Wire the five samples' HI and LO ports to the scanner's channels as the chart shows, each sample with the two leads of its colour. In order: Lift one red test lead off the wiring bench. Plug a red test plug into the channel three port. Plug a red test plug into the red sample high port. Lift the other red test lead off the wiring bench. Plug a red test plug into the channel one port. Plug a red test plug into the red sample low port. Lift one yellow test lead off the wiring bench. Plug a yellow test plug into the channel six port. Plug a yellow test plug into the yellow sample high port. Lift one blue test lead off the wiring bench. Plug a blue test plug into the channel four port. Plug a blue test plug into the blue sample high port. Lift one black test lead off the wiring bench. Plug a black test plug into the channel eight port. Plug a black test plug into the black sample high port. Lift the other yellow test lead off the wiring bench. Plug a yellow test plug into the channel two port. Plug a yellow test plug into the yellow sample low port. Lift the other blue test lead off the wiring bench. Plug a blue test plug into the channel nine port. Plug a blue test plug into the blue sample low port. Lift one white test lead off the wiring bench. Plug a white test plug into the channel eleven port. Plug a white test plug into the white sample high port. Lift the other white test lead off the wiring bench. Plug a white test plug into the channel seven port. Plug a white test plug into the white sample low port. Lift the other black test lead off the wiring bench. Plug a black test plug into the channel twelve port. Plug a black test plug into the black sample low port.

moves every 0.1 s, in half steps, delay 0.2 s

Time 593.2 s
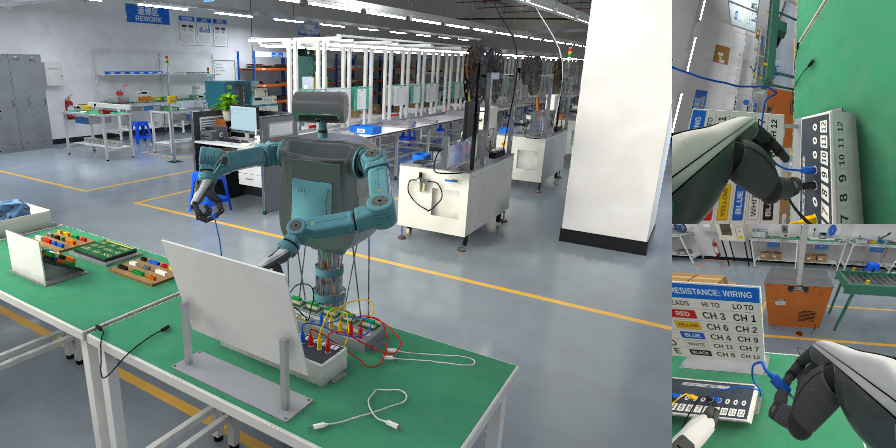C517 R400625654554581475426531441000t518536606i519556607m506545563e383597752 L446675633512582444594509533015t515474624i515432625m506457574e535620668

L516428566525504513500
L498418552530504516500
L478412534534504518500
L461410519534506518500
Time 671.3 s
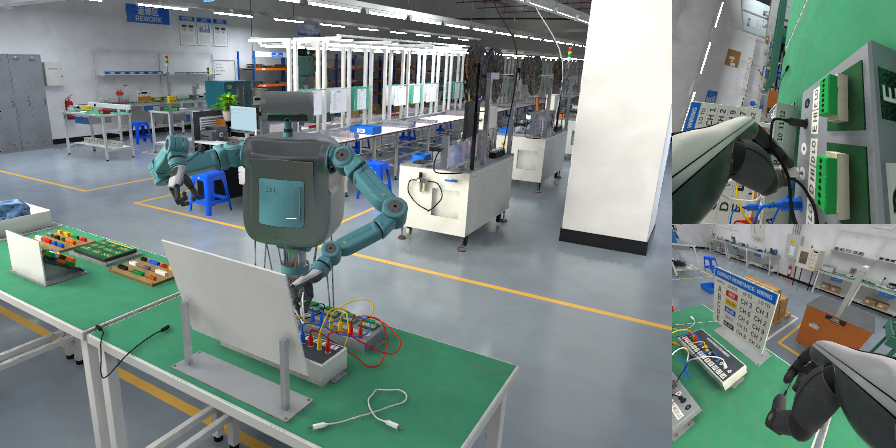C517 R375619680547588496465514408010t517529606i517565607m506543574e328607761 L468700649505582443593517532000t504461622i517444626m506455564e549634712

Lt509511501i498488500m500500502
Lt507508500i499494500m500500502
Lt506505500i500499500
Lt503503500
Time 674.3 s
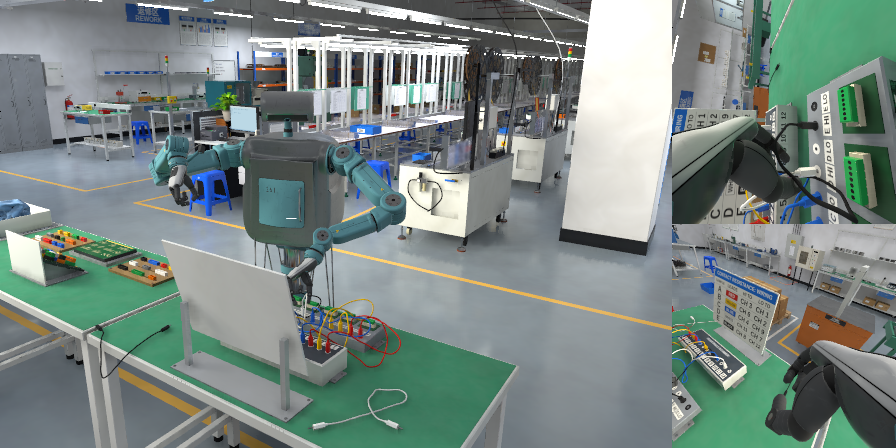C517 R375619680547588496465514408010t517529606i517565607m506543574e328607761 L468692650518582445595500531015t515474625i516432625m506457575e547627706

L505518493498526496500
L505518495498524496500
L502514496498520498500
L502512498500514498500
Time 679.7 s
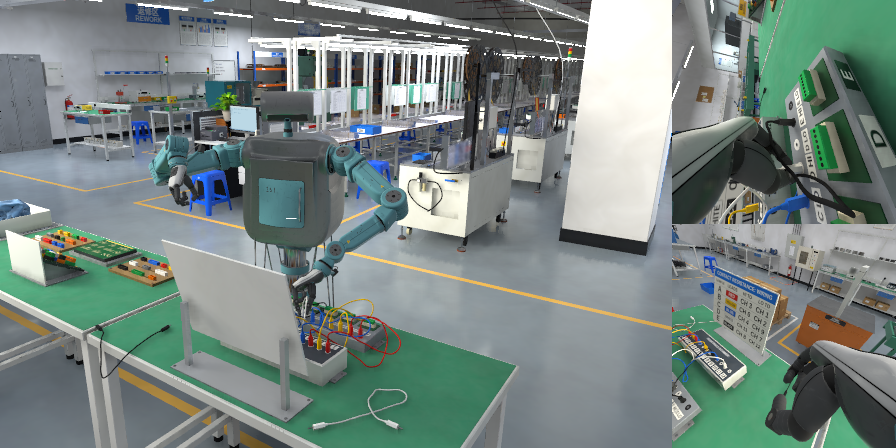C517 R375618680547588496465514408010t517529606i517565607m506543574e328607761 L469700648502582443600501504000t511462624i516442625m507455563e548624704

Lt504512500i499490500m499501508
Lt503513501i499490501
Lt501506500i500493500m500499503
Lt500501500i500496500m500500502
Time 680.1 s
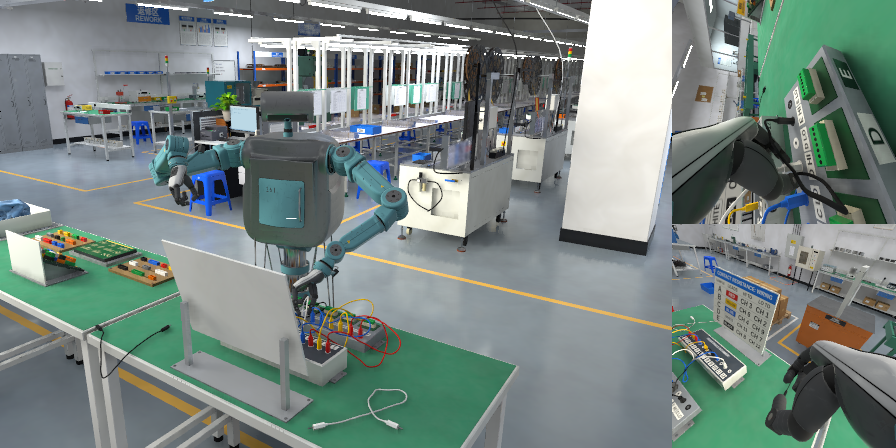C517 R375618680547588496465514408010t517529606i517565607m506543574e328607761 L470700648502582443600500504008t515469624i515436625m507457570e548623704

Li500498500
L500490504m500500501
L499478508i500500501
L498464514i500501500
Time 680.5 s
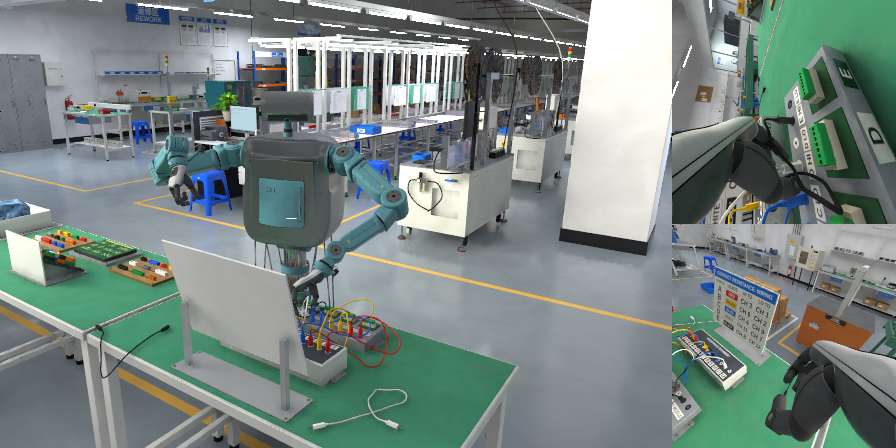C517 R375619680547588496465514408010t517529606i517565607m506543574e328607761 L470700648502582443600500504017t515474624i515429625m506457574e548623704

L498456516i500503500
L502450514
L505446513i500503500
L506436513
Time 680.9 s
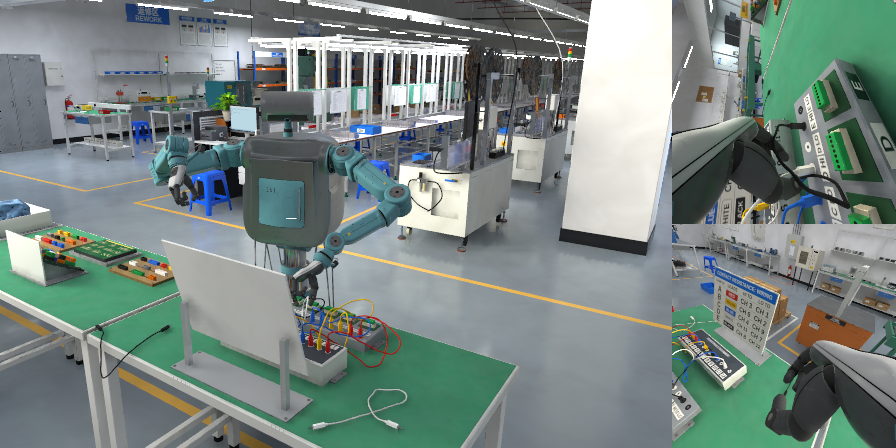C517 R375619680547588496465514408010t517529606i517565607m506543574e328607761 L470692651502582443600500504016t515474624i515430626m506457574e551620705

L506428515e524454505
L506422517
L506424517
L506438513
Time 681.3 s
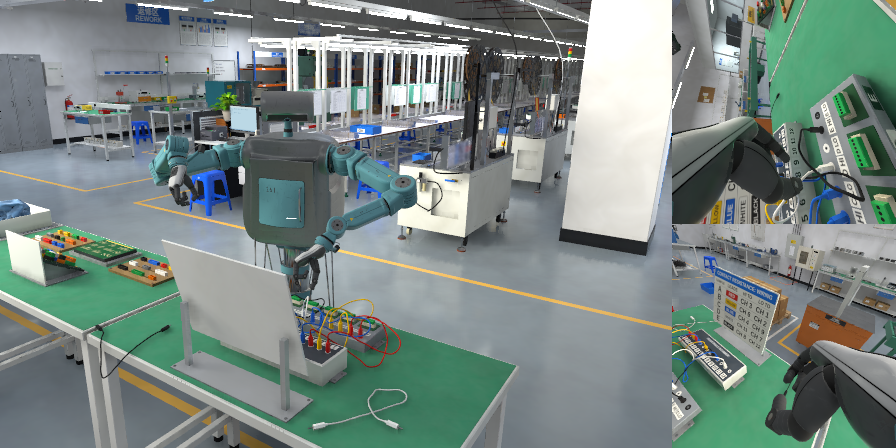C517 R375619680547588496465514408010t517529606i517565607m506543574e328607761 L471680654502582443600500504015t515474624i515432626m506457574e555613706

L505456509
L502476504
hold
hold
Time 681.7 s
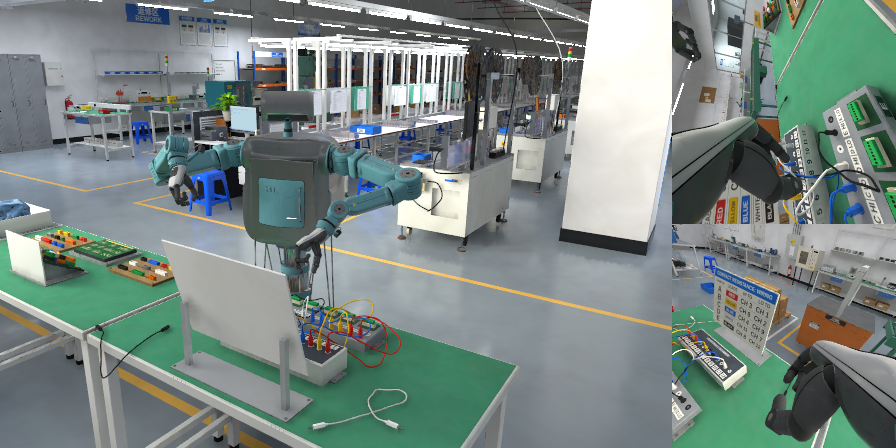C517 R375619680547588496465514408010t517529606i517565607m506543574e328607761 L472667656502582443600500504015t515474624i515432626m506457574e559606709

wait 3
Lt499504501i499494501
Lt499515502i499482502
Lt500528501i500470500
Lt501530499i501470497
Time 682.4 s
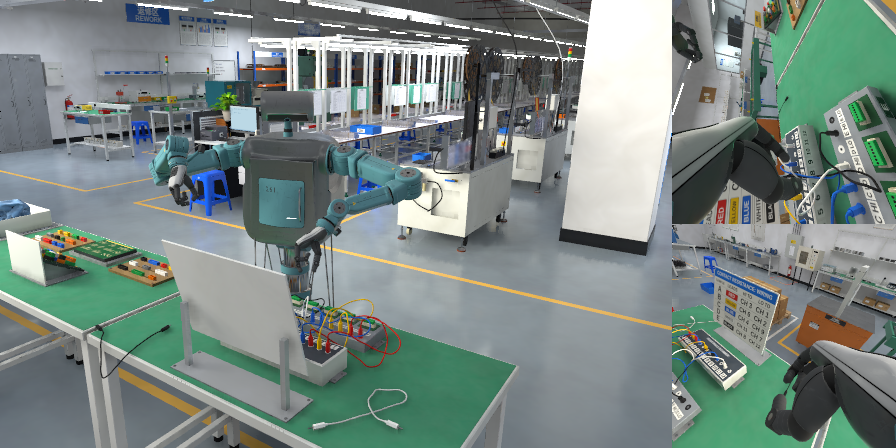C517 R375619680547588496465514408010t517529606i517565607m506543574e328607761 L472666657502582443600500504016t515475624i515431626m506457574e560606709

Lt501524497i501480496
Lt500513497
hold
hold
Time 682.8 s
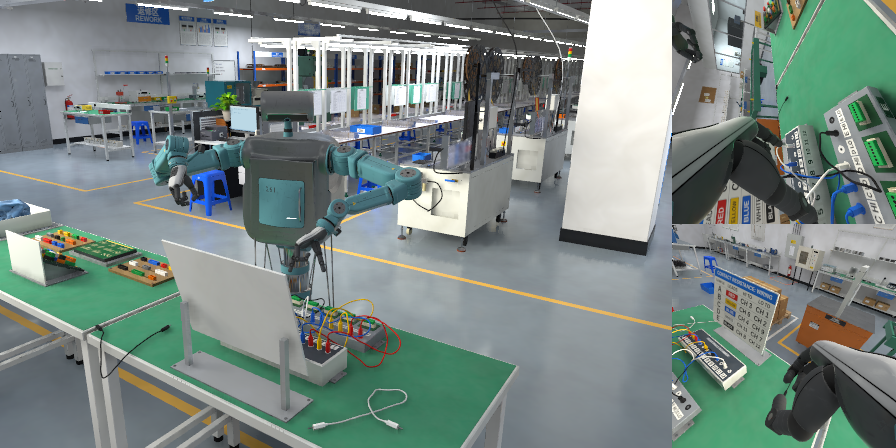C517 R375619680547588496465514408010t517529606i517565607m506543574e328607761 L472666657502582443600500504067t516509624i515396624m506457574e560606709

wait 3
Rt500500501i500500501
Rt501497505i499505507
Rt500485515i497518516
Rt500473518i498532516
Rt499466511i499530508
Rt499475503
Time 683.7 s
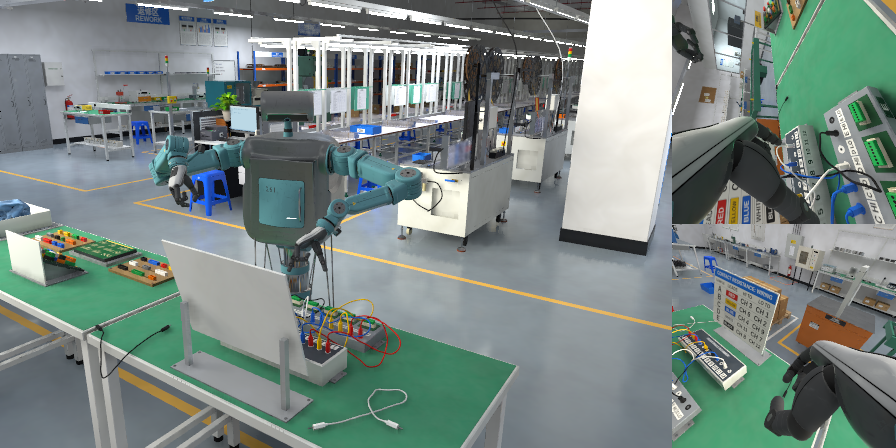C517 R375619680547588496465514408014t518527609i517569612m506543574e328607761 L472666657502582443600500504072t515512623i515395624m506457574e560606709

Rt498486499i501509498
Rt498493499
hold
hold
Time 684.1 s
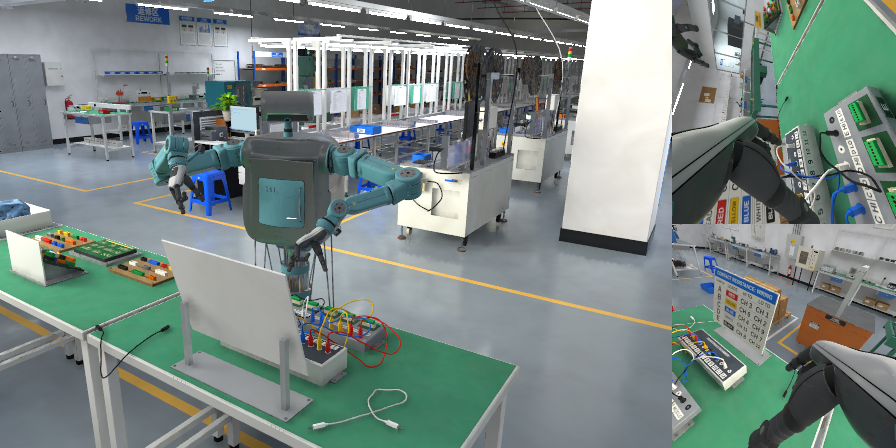C517 R375619680547588496465514408065t517492624i515602625m506543574e328607761 L472666657502582443600500504072t515512623i515395624m506457574e560606709

hold
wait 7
R502500500499494510500t500506502i500493502 L498498500504492502500t500499500i500506501
R504502500498488518500t500512502i500487502 L494494499507482507500t500493501i500513501
R508502499497482524500t500516501i500484501 L488488499511474509500t500488501i500516497
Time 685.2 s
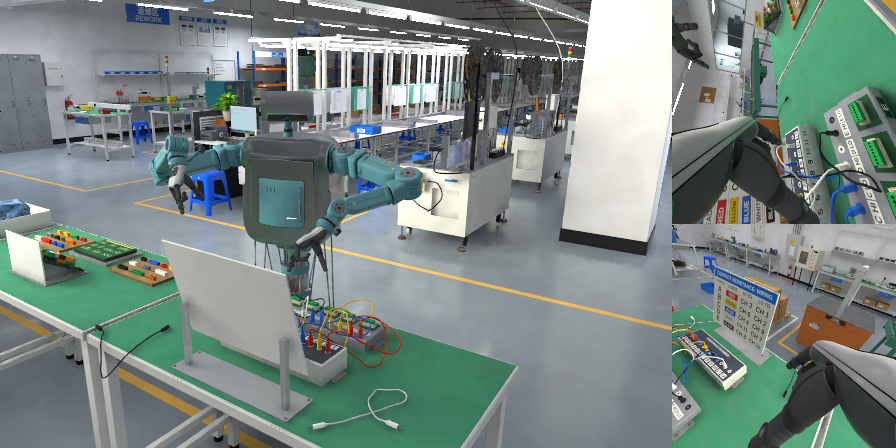C517 R375619680546589496465514407072t515488623i516606624m506543574e328607761 L472666657503582443600500504072t515512623i515395624m506457574e560606709

R510504497495480528500i500488500 L480484500513468510500t500486500i500514492
R515506496494478530500t500508499i500489499 L472476501515466510500t500488495i500513484
R517508494496478530500t500510500i500488500 L466470502513468512500t500488488i501511486
R519510494496478530500t500513500i500488500 L460464501513468512500t500488484i501510492
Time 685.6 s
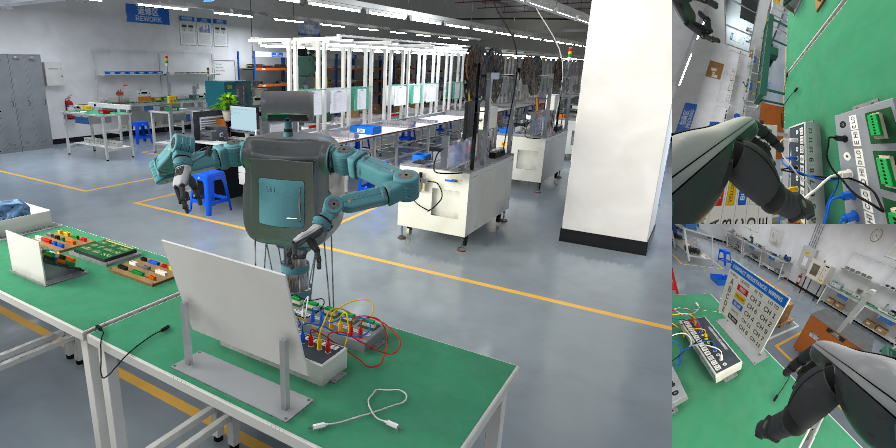C517 R376619680530595498475506403047t515504625i516588625m506543574e329605759 L469663657508587451597505524048t515498624i515415619m506457574e557607707

R521512494494478530500t500512500i500488500 L456462501513468510500t500490487i501510498
R523514493494480530500t500510500i500489500 L450456500513468510500t501489493i501511500
R525516493494480530500t500509500i500496500 L447454502515468510500t501490497i501506499e441492459
R525516493496478530500t500504500i500499500 L445452501513468512500t502489499i501504499
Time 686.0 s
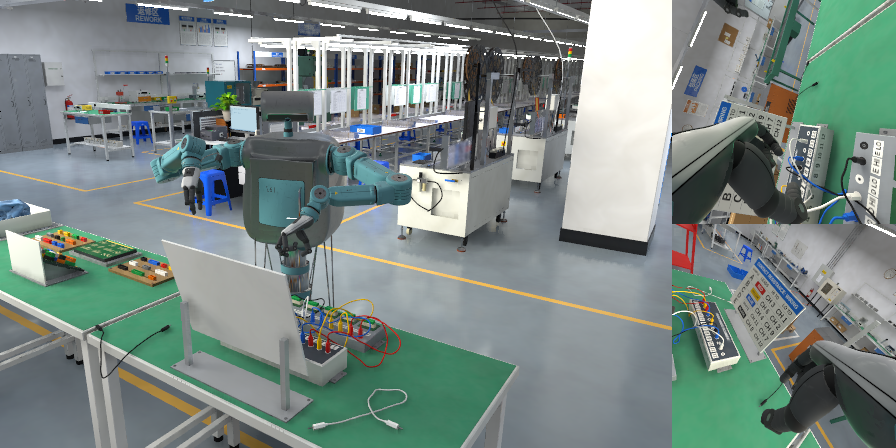C517 R380622679508600498491499400026t515517624i516573625m506543574e332603755 L461656657511592462588509547026t516484608i517429608m506457574e550609701

R525516493497478528500t501506498i501491498m500500499 L445454501513468512500t500498499i501504498m500500499
R525516495497478528500t500501500i499498500m499500500 L447454504513468510500t500504500i500501500m499500500
R525516495494480530500t500504499i500497499 L449454502513468510500t500501500m500500501
R523516495494480530500t501516496i501487496m500500498 L451456502513468510500t500497500m500500501
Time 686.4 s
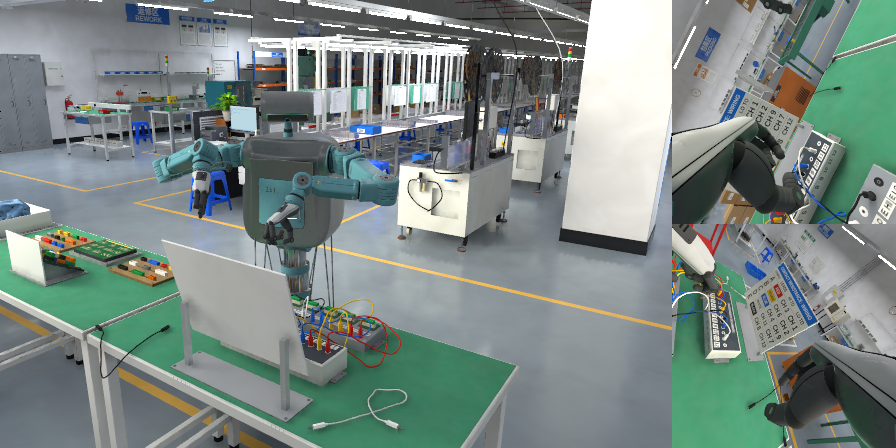C517 R384625677488599494507495400015t516525624i516566625m506543574e336602750 L449646658510596475573510567014t517474606i518436607m506457574e537608692

R521514494494478530500t500499500i500501500m501500500 L456460501515468510500
R519514496496478530500t501507499i501493499m500500499 L460466501515468512500t500498499i500502499
R516512498496478530500t499493503i499509503m500500501 L466470502513468512500t501493497i502508497m500500497
R514510498494478530500 L474476501513468510500t501498500i500500501m500500499
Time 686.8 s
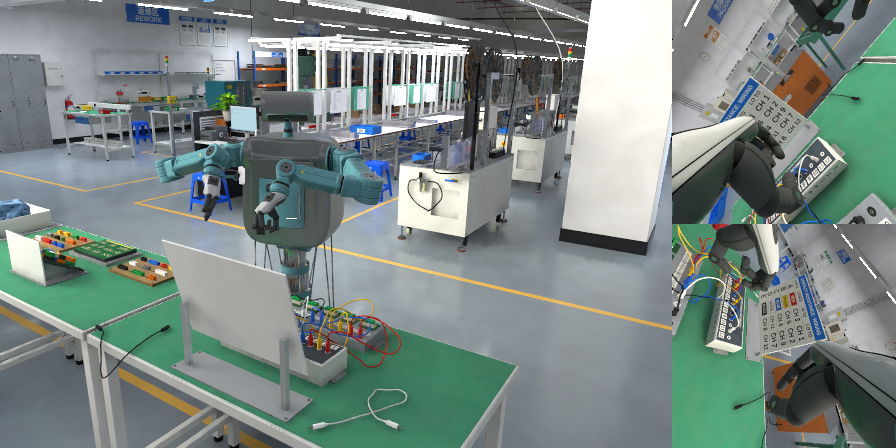C517 R388628676468594487524495403006t516531623i516561623m507543573e339602746 L439637659508599487555506584013t517473606i518435607m506457575e523606687

R512508499495480528500m500500501e507486493 L482482500513468510500t500497500i500502500
R508506501497484522500 L490490499509474509500t500502502i499496502m500500502
R504502500498488516500t500499500 L496496498507482505500m500500501
R502500500499492508500 L498500498504490502500
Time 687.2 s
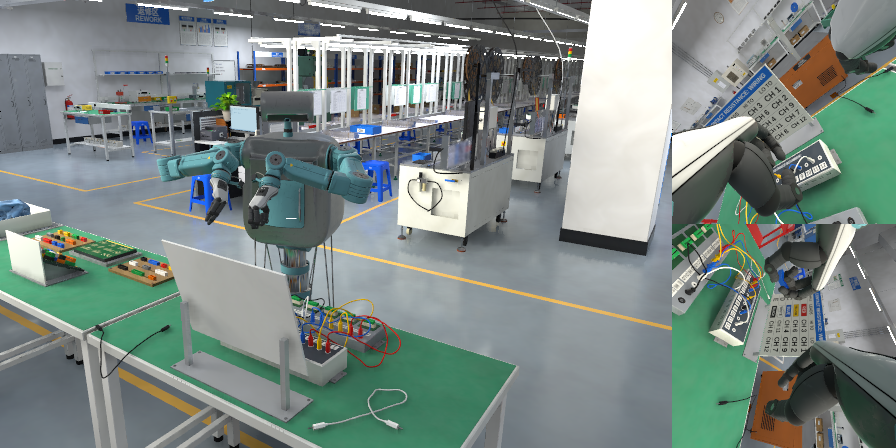C517 R390630675452585478538498408013t515527625i515567626m506543574e341600744 L434633659502600498533501594008t518469606i518438607m506457573e513604685

hold
R500500500500500500500
R500500500
hold
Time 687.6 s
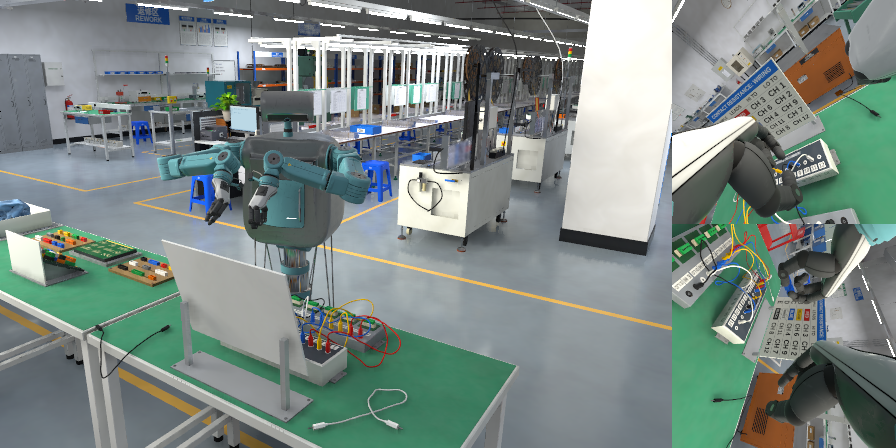C517 R390630675448582475543500410014t515526625i515567626m506543574e342599744 L434632659500600500527500596010t518471607i518435608m506457574e511604685

hold
B500501500
B501505499
L502498500 B502511498
B504517497
B505523496
B506528494
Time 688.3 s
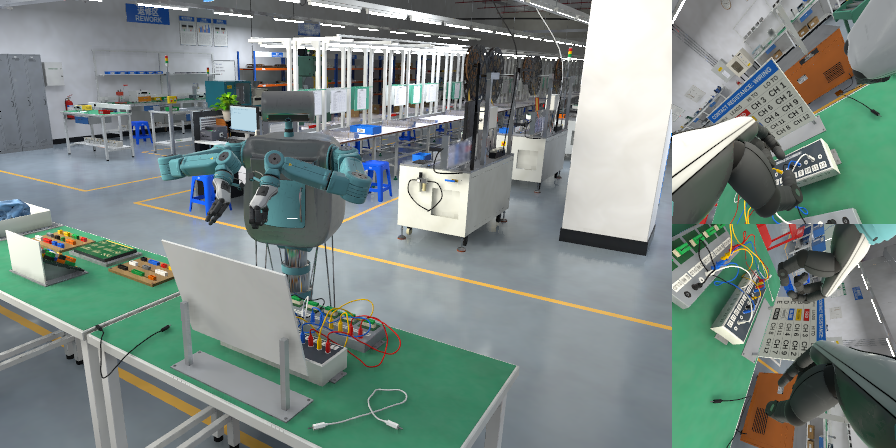C517 R391630675448582476542500409014t515526625i515567626m506543574e343599743 L434632659500600500528500596010t518471607i518435608m506457574e513604684

B507533493
B508538492
B509542492
B510547491
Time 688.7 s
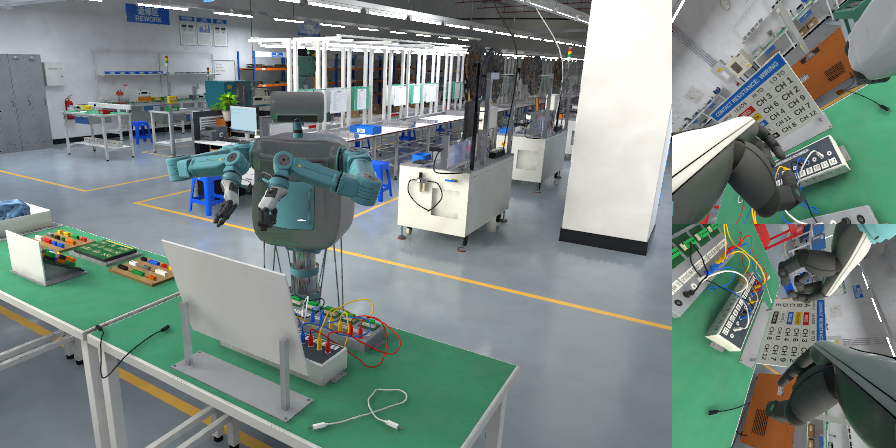C517 R400630669448582477541500409014t515526625i515567626m506543574e353599738 L443632652500600500529500596010t518471607i518435608m506457574e521604676

B511551490
B512555489
B513559488
B513562488
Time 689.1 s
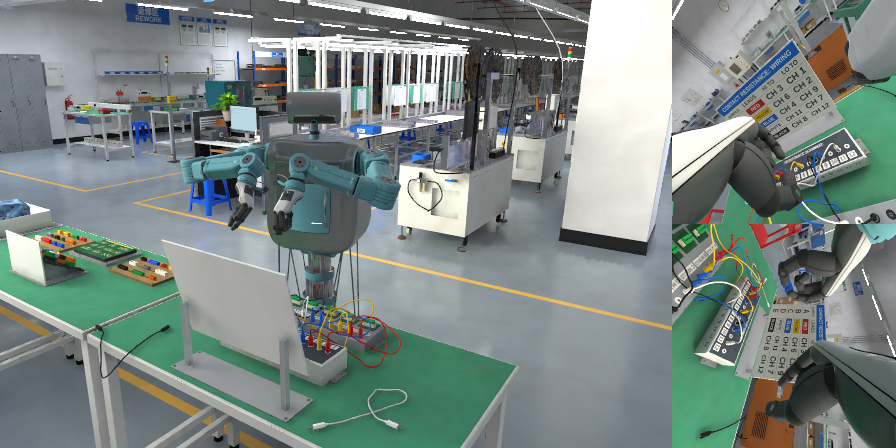C517 R412630661447582478539500408014t515526625i515567626m506543574e369599730 L455632643500600500532500595010t518471607i518435608m506457574e536604663

B514564488
B514566487
B515568486
B515570486
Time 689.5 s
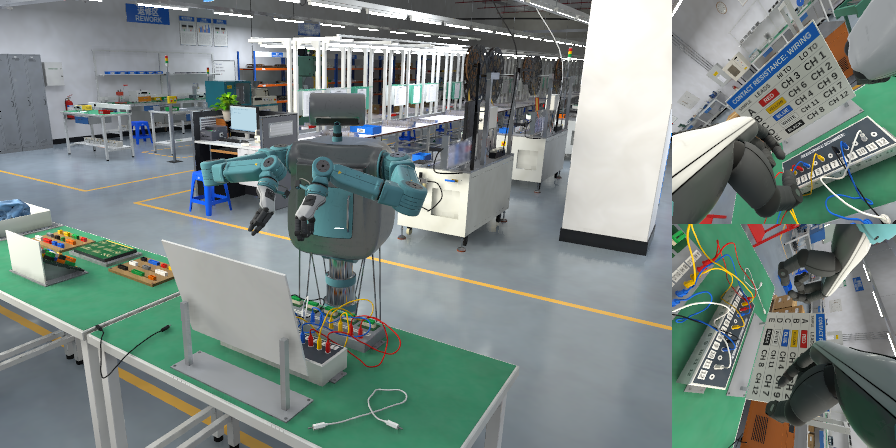C517 R433630646446582480535500406014t515526625i515567626m506543574e390599718 L475632627500600500535500594010t518471607i518435608m506457574e554604645

B515571486
B516571486
B516571486
B516571486
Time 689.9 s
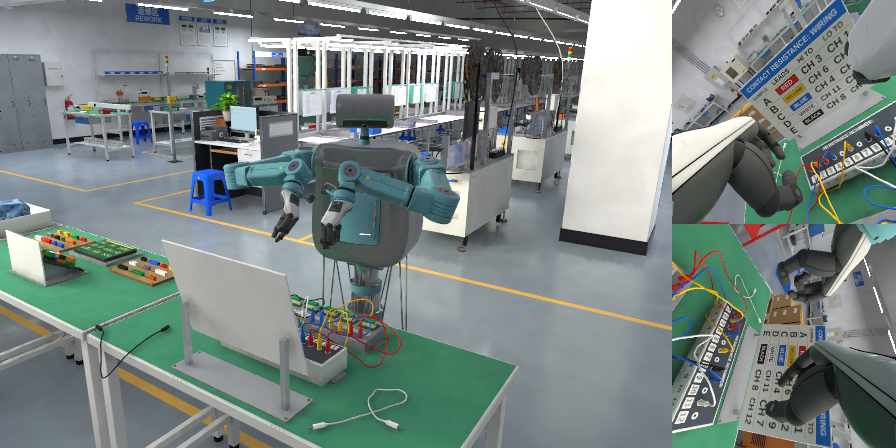C517 R451630632446582482531500405014t515526625i515567626m506543574e414599704 L492632611500600500539500592010t518471607i518435608m506457574e575604624

B515570486
B515569486
B514567487
B514565487
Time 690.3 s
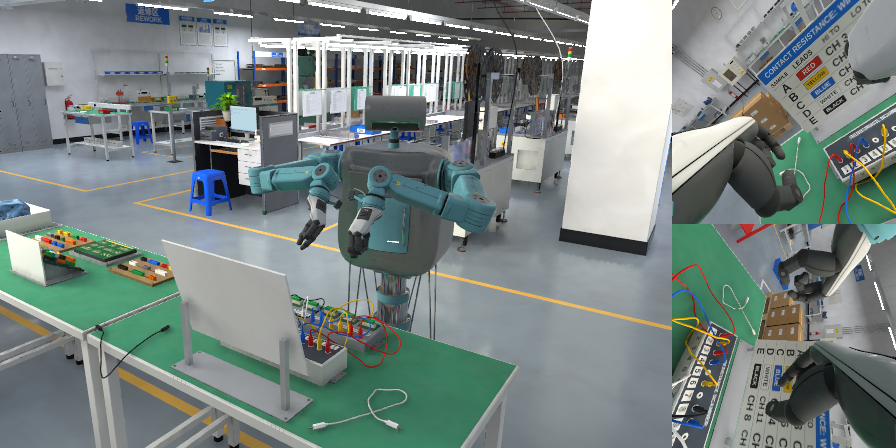C517 R473630613445582485527500404014t515526625i515567626m506543574e437599689 L513632590500600500543500590010t518471607i518435608m506457574e594604602

B513562488
B513559488
B512555489
B511552490
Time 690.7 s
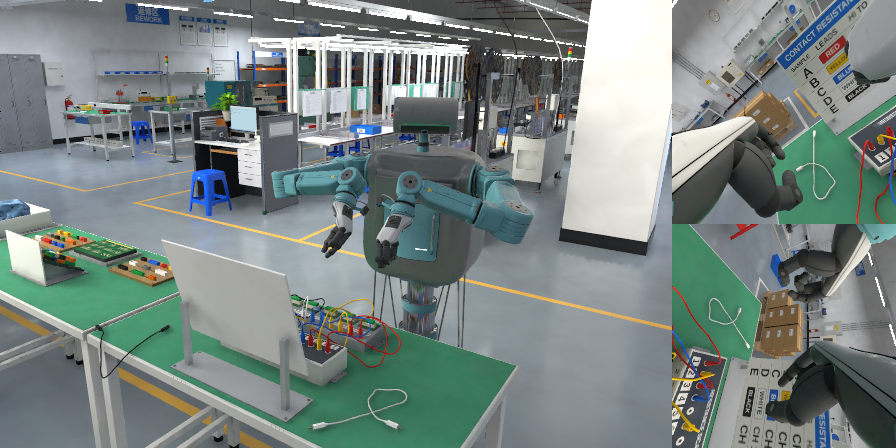C517 R491630596444582487523500403014t515526625i515567626m506543574e458599674 L530632572500600500547500588010t518471607i518435608m506457574e611604581

B510548491
B509543491
B508538492
B507534493
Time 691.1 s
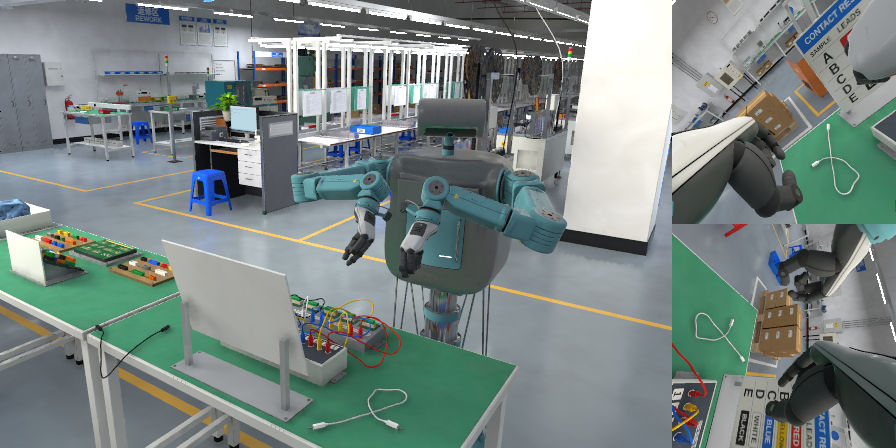C517 R505630583444582489520500402014t515526625i515567626m506543574e474599661 L543632557500600500550500587010t518471607i518435608m506457574e625604563

B506529494
B505523496
B504517497
B503512498
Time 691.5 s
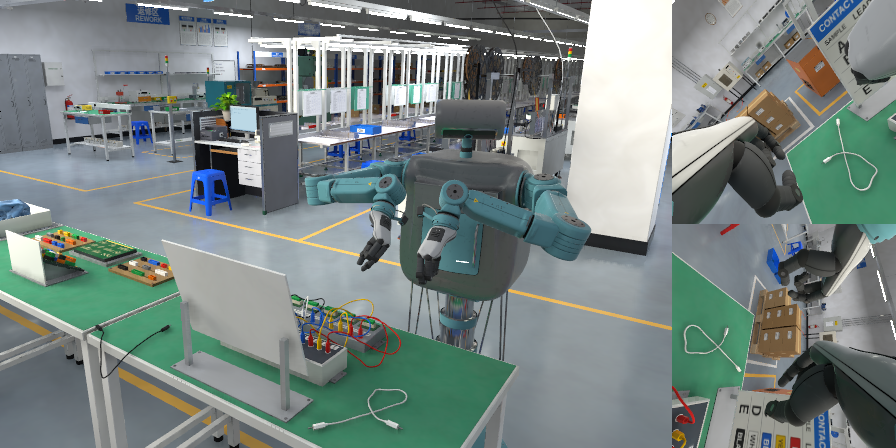C517 R514630573444582490517500402014t515526625i515567626m506543574e485599652 L552632547500600500552500586010t518471607i518435608m506457574e633604551

B501506499
hold
hold
hold
